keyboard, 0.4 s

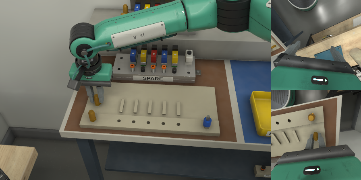R -146 618 571, 0 100 0, -99 0 11, 16. L -244 416 134, 0 100 0, -66 0 -75, 110. Base. Camera 636, -4 72 70, 100 5 0

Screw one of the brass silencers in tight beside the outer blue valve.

R> d2 r27 w6 x16
